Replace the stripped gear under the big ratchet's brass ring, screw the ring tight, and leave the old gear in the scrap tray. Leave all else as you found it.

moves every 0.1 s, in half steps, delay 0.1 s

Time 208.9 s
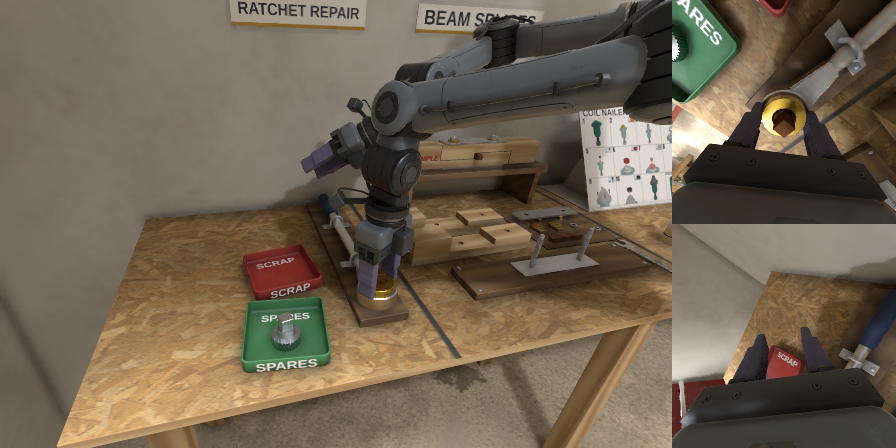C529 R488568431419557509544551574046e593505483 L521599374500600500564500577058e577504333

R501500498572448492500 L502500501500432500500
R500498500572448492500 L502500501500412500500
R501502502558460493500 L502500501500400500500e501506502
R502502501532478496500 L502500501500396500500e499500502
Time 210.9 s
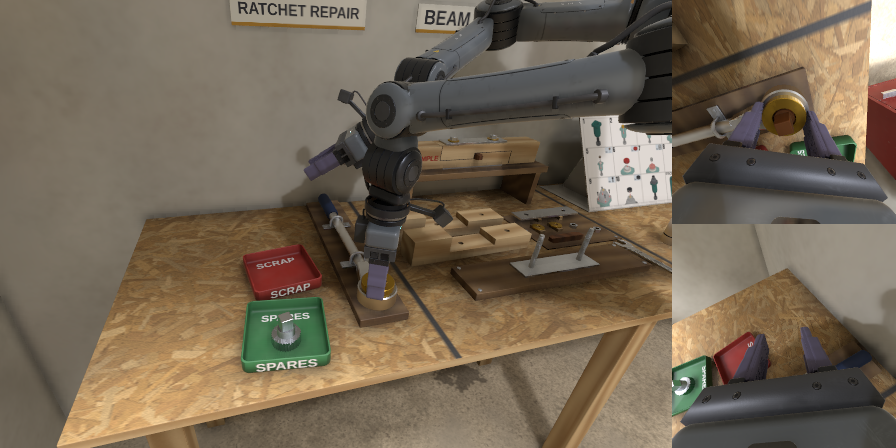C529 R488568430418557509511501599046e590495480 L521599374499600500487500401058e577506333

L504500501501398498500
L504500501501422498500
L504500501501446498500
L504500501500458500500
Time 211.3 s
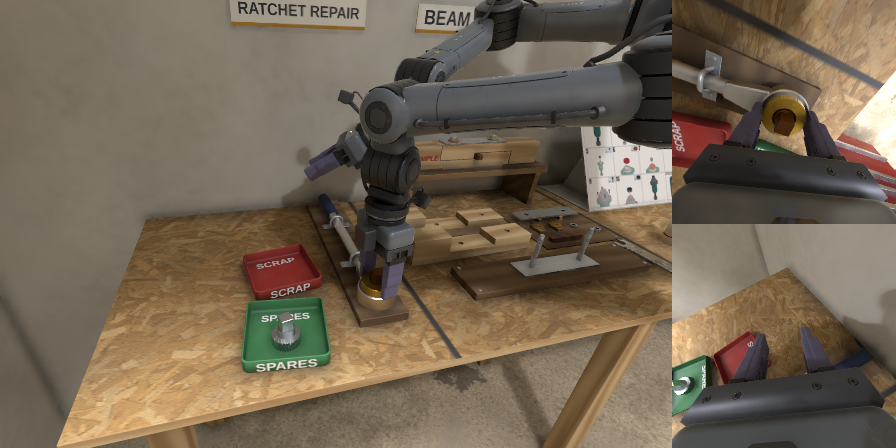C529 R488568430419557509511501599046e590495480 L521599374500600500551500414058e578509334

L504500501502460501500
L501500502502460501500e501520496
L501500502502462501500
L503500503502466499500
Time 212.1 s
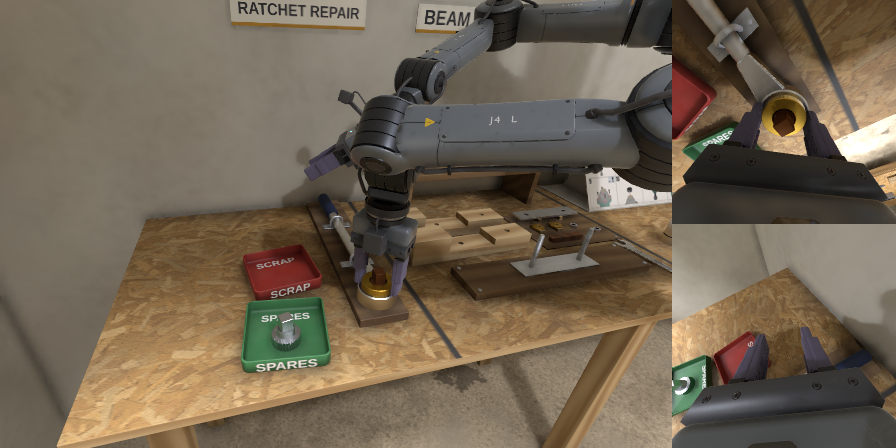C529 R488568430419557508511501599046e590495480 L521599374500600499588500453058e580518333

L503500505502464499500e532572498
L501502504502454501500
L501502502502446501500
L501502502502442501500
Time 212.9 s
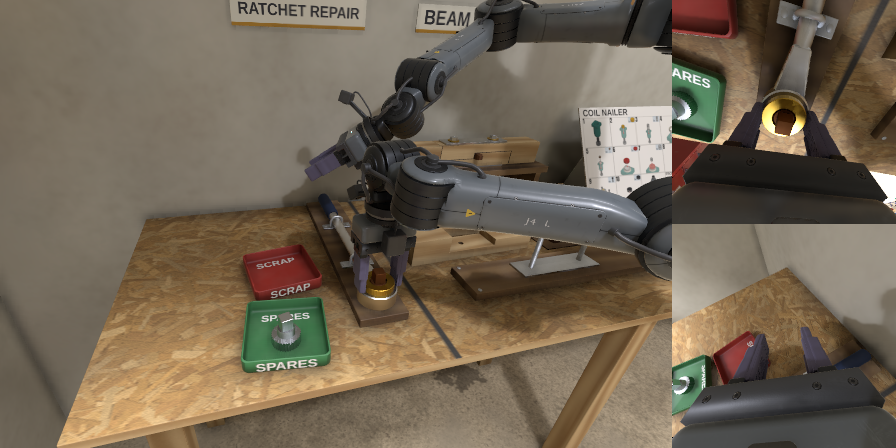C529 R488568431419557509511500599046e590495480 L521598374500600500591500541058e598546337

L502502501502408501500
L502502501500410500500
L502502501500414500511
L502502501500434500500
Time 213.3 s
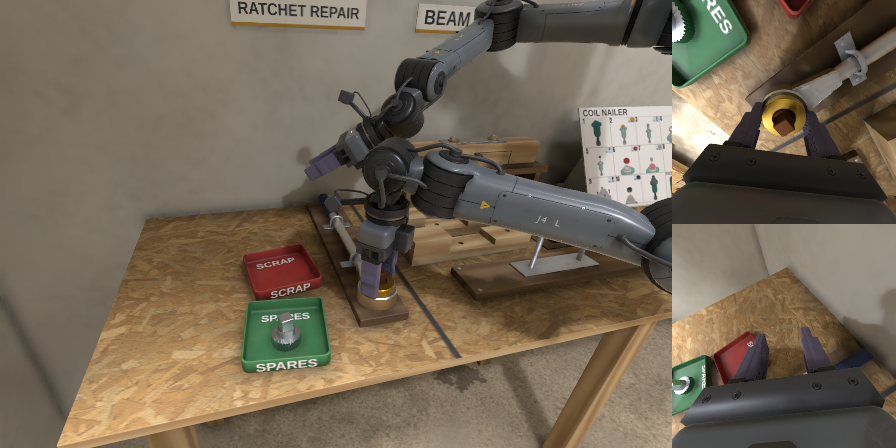C529 R488568431419557509511500599046e590495480 L521598374500600500544500590057e604552337

L502502501500458500500
L502502501498480499500
hold
L500500500500500500500
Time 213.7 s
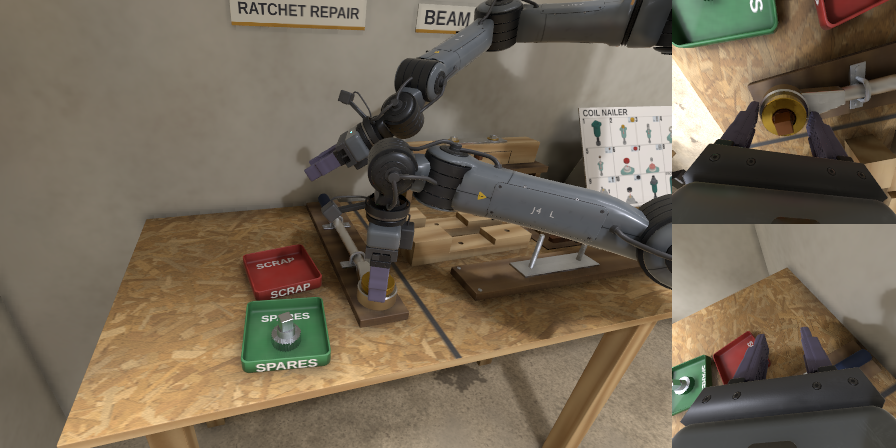C529 R488568430419557509511501599046e590495480 L522599374500600500518500598068e603551338

hold
hold
hold
L500500500500536500500
L500500500500572500500e500500500
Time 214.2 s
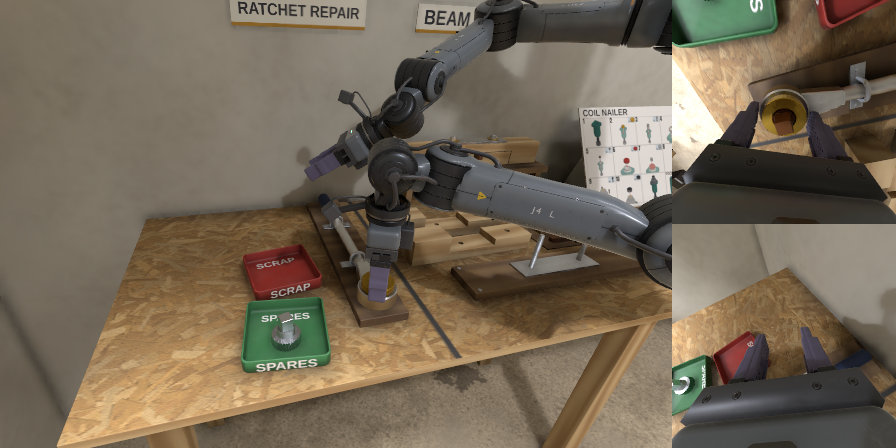C529 R488568431419557509511500599046e590495480 L522599374500600500518500598068e603551338

L500500500500592500500
L499500502500604500500
L500500500500608500500
L501500498500608500500
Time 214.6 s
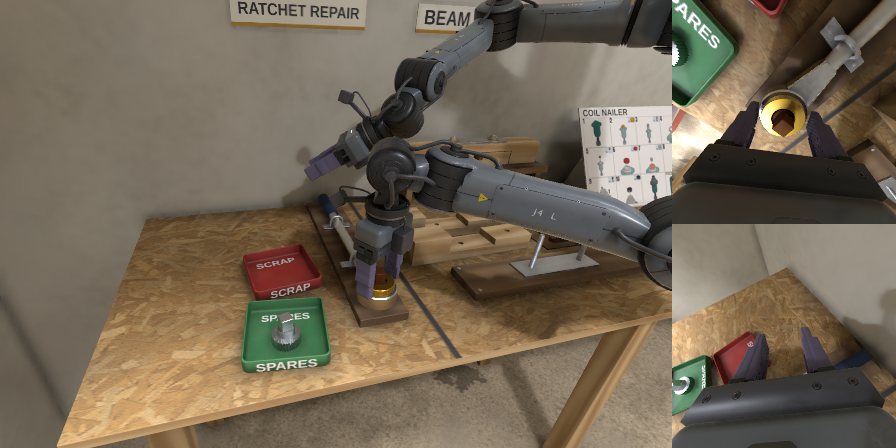C529 R488568431419557509511500599046e590495480 L522599374500600500575500566068e603551338

L500500500502608501500
L500500500502610501500
L500500500500610500500
L500500500500608500500
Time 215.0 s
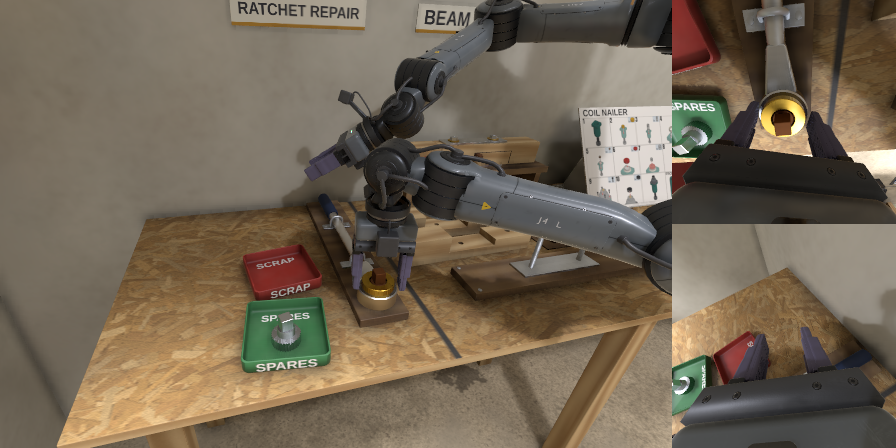C529 R488568431419557509511501599046e590495480 L522599374500600500599500489068e604552337

L500498500500608500500
L500498500500608500500
L500500500501608498500
L500500500501608498500
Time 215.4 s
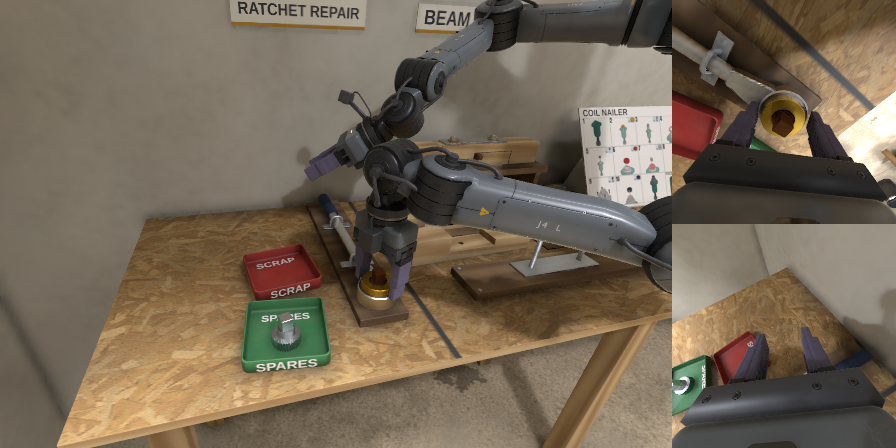C529 R488568431419557509511501599046e590495480 L522598374500600500559500419068e603551337

L500500500500608500500e475476500
L500500500500610500500
L498500499500610500500
L500500500500608500500
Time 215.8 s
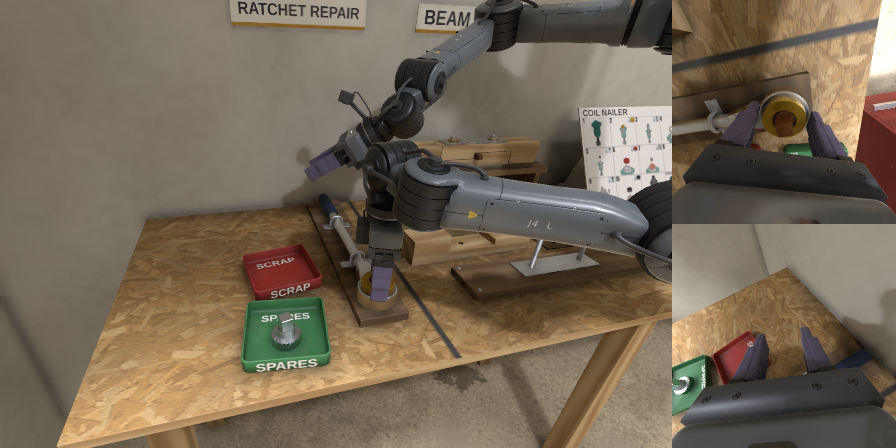C529 R488568430419557509511500599046e590496480 L522599374500600500479500402068e598547337

L500500500500608500500
L500500500500608500500
L500500500500608500500
L500500500500608500500
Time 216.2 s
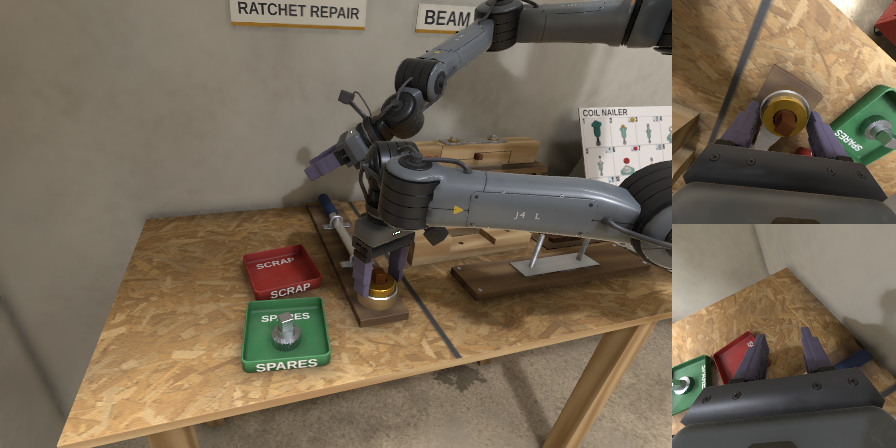C529 R488568430419557509511501599046e590496480 L522599374500600500414500450068e592540335

L500500500501608498500
L500498500499608498500
L501498498500610500500
L500500500502608501500
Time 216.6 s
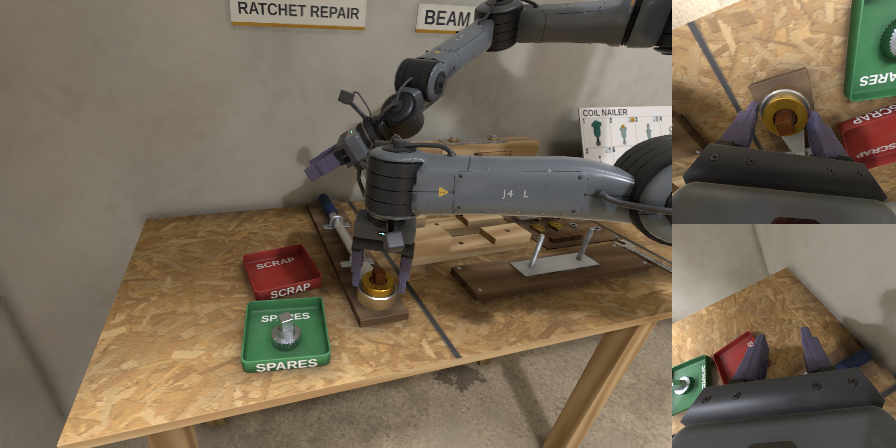C529 R488568430419557509511501599046e590496480 L522599374500600500405500530068e586532333

L500500500500608500500
L500500500500610500500
L498500501500610500500
L500500500500604500460
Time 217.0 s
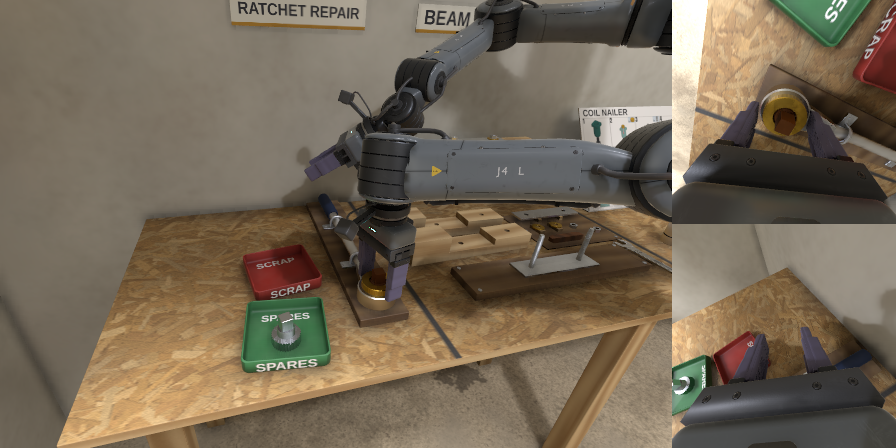C529 R488568431419557509511500599046e590496480 L522599374500600500459500591068e584527332

L500498500500576500460
L500500500500546500460
L500500500500520500460
L500500500500506500490
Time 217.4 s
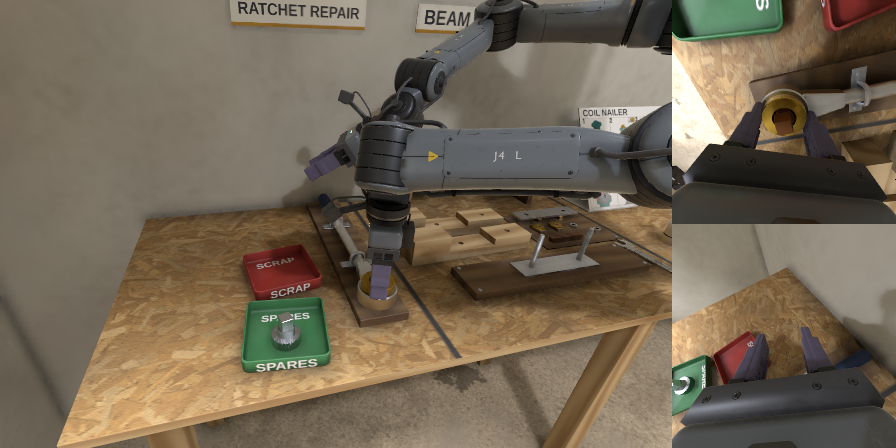C529 R488568430419557509511500599046e590496480 L522599374500600500516500599056e582524332

L500500500500500500490
L500500500500500500490
hold
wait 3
L500500500500466500500
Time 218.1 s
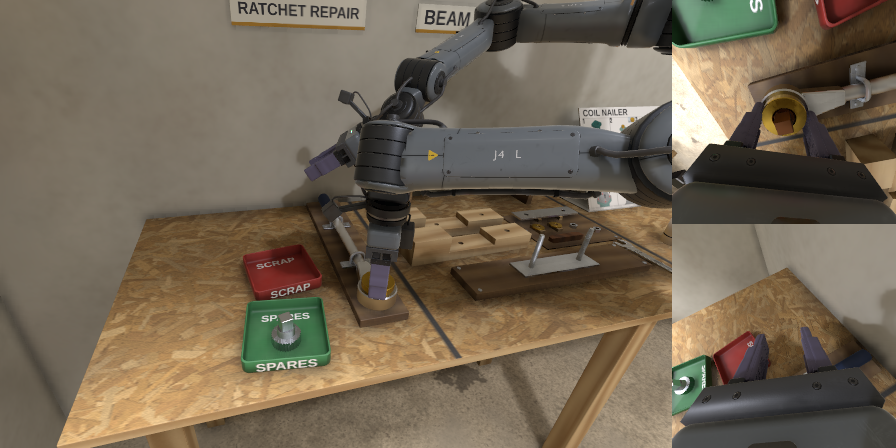C529 R488568431419557509511500599046e590496480 L522599374500600500519500598056e582524332

L500500500500430500500e506514500
L500500500500412500500
L500500500500402500500
L500500500500396500500
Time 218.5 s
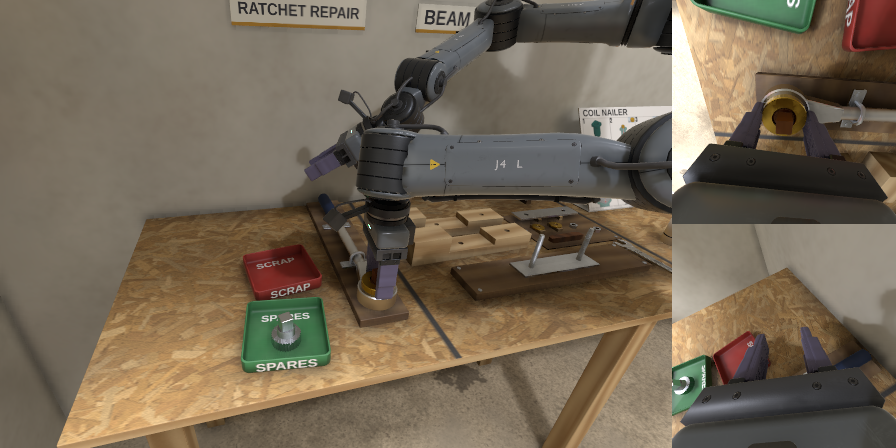C529 R488568431419557509511500599046e590495480 L522599374500600500476500597056e583526332

L500500500500394500500
L501500498500396500500e514526502
L501500498500396500500
L500500500500396500500e523538506
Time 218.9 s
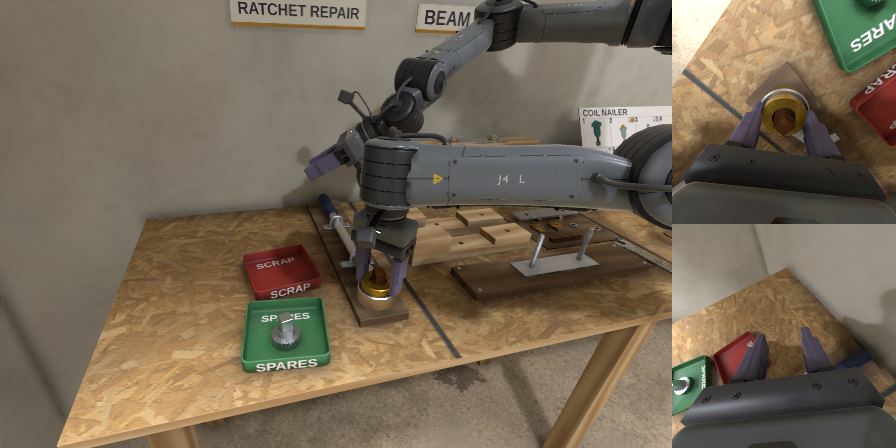C529 R488568431419557509511500599046e590495480 L522599374500600500414500551056e585530333

L501500498500394500500
L502500499500394500500
L502500499500396500500
L502500499500396500500
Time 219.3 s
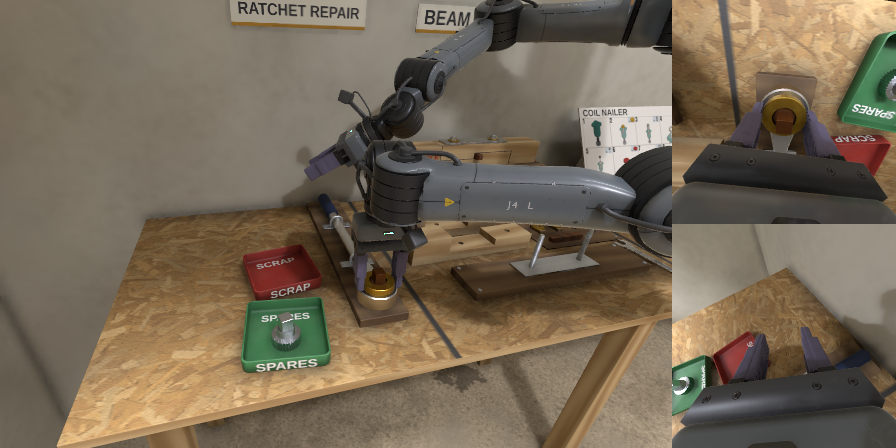C529 R488568431419557509511500599046e590495480 L521598374500600500404500473056e591538335

L502500499500396500500
L504500499500396500500
L504500499500396500500
L504500499498396499500
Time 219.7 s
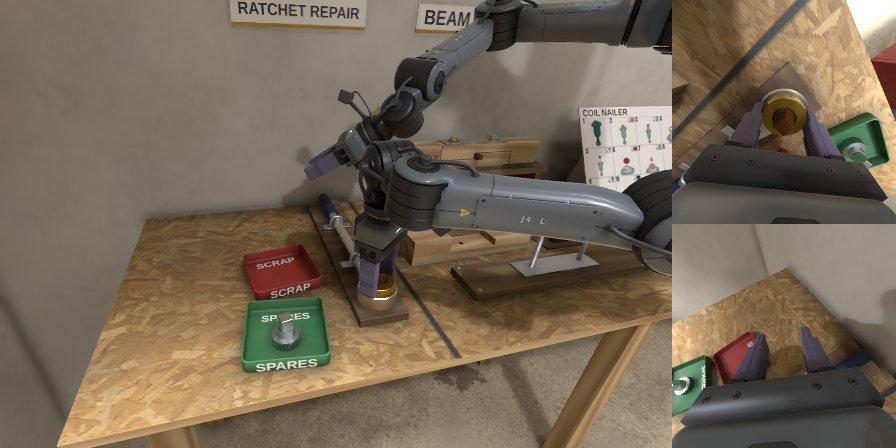C529 R488568431419557509511500599046e590495480 L521598374500600500452500412056e597545337

L504500499498396499500
L506500500500396500500
L506500500500396500500
L506500502500396500500
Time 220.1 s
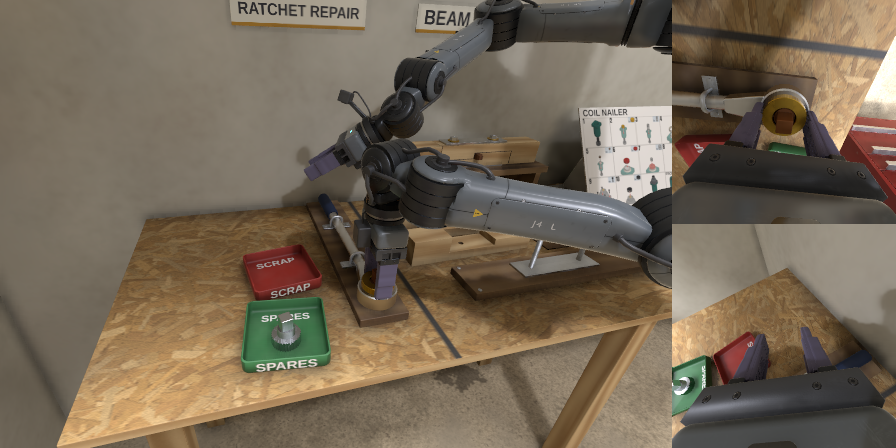C529 R488568431419557509511500599046e590495480 L521598374500600500529500404056e602550337

L506500502500394500500
L506500502500394500500
L503500503501396498500
L503500503501396498500
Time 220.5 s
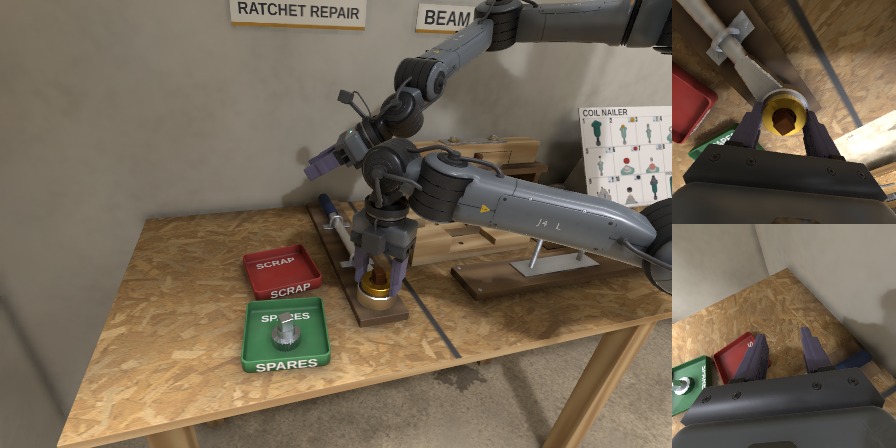C529 R488568431419557509511501599046e590495480 L521598374500600500589500455056e604552337

L503500503500396500500
L503500503500396500500
L503500503500396500500
L501500502500396500500
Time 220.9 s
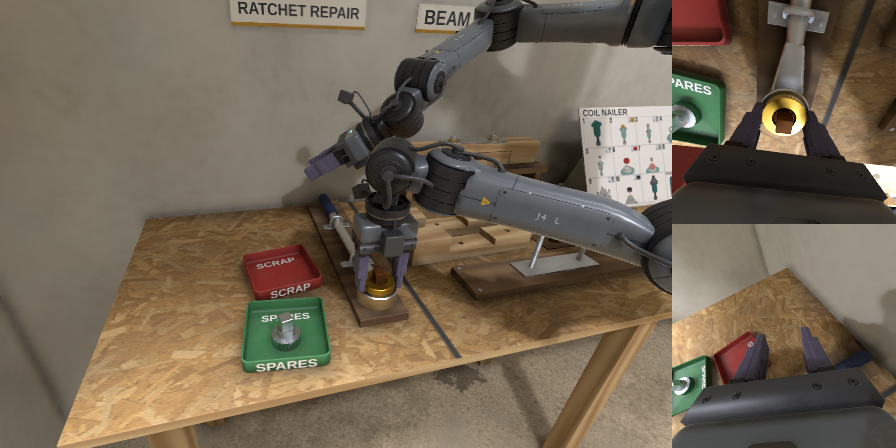C529 R488568430419557509511501599046e590495480 L521598374500600500595500532056e604552337

L501500502501396498500
L501500502501396498500
L501500502501400498512
L499500502501426498500
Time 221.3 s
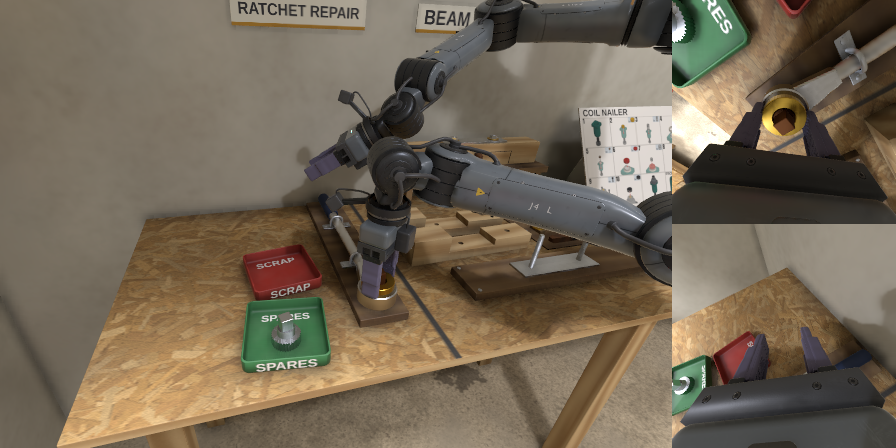C529 R488568431419557509511500599046e590495480 L522598374499600500543500590056e602550339

L499500502501458498500e488480515
L500500500500480500500
hold
hold
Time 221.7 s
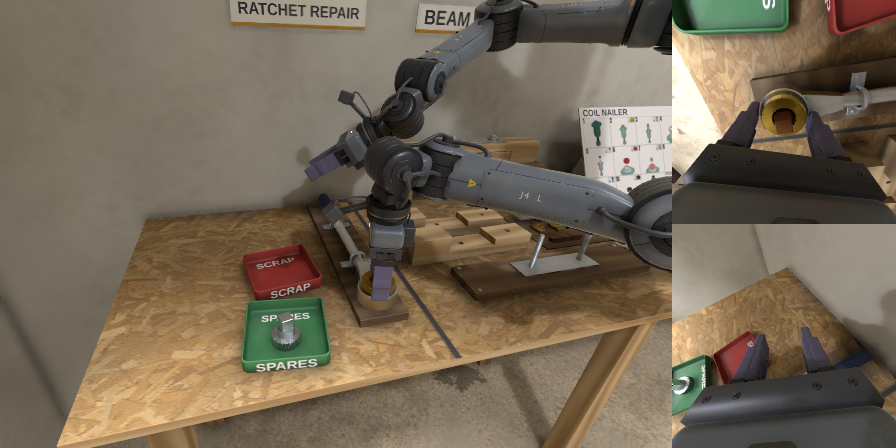C529 R488568431419557509511500599046e590496480 L522598374500600500506500600068e600547341

L500500500
hold
hold
hold
L500500500500536500500
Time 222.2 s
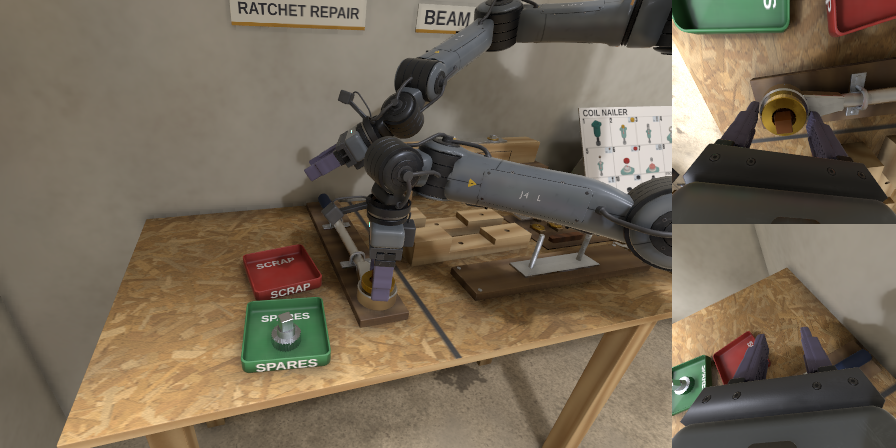C529 R488568431419557509511500599046e590496480 L522598374500600500506500600068e600546342

L500500500500572500500
L500500500500592500500
L500500500500602500500
L500500500500608500500
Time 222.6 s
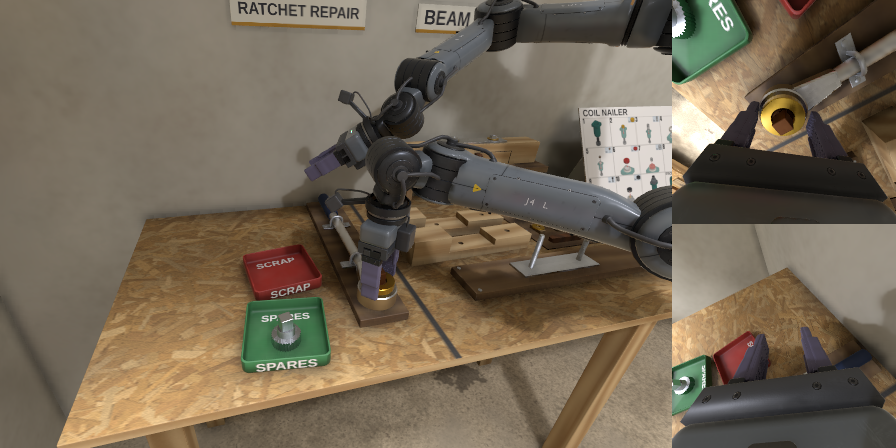C529 R488568430419557509511501599046e590496480 L522598374500600500558500582068e601549340

L501500498500608500500
L500500500500608500500
L500500500500610500500
L500500500501610498500
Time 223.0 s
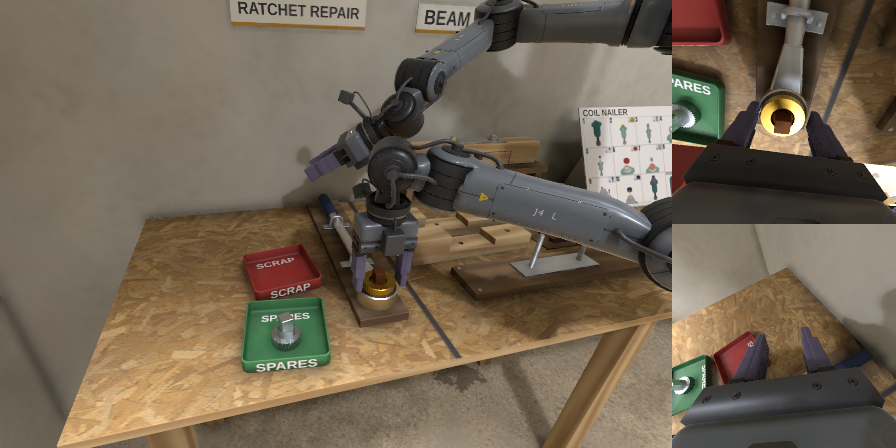C529 R488568430419557509511501599046e590496480 L522598374500600499599500512068e603552338

L500500500501608498500
L498500499502608501500
L500500500502608501500
L500500500500608500500
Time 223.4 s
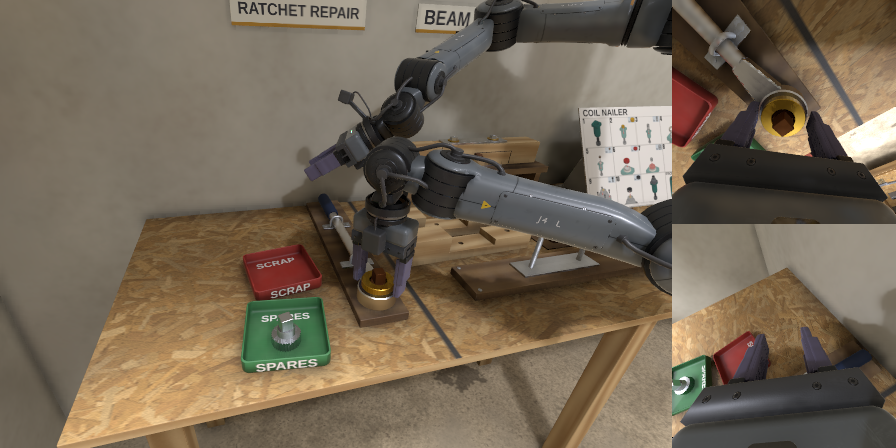C529 R488568431419557509511501599046e590496480 L522598374500600500575500434068e604552337

L499500502500608500500
L499500502500608500500
L500500500500608500500
L501500498500608500500e481480501
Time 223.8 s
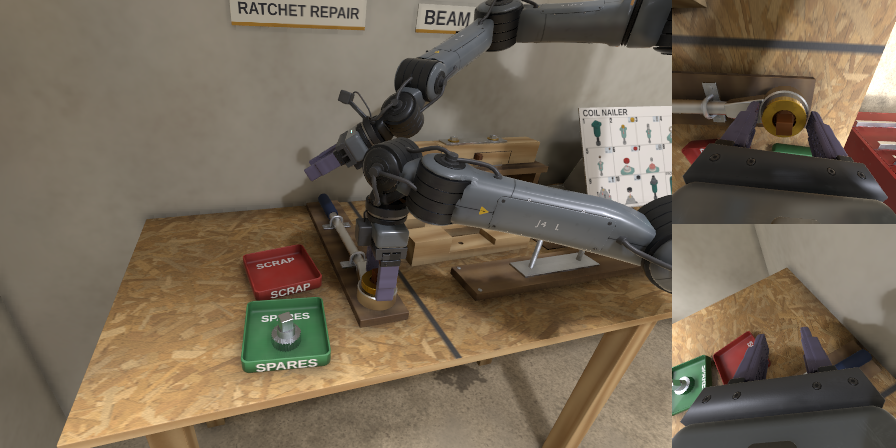C529 R488568431419557509511500599046e590496480 L522598374500600500502500400068e603551337

L500500500501610498500
L498498499501610498500
L500500500500608500500
L500500500500608500500
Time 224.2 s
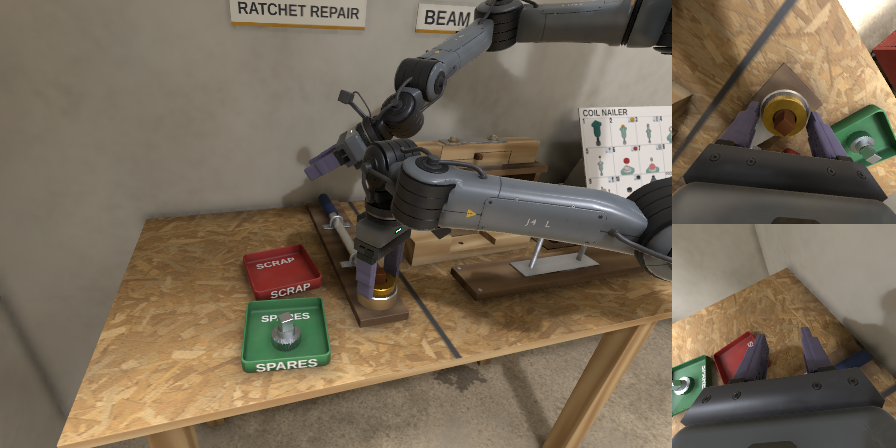C529 R488568431419557509511500599046e590495480 L522598374500600500427500432068e598547337

L500500500500608500500
L498498499500608500500
L500500500500610500500
L500500500500608500500
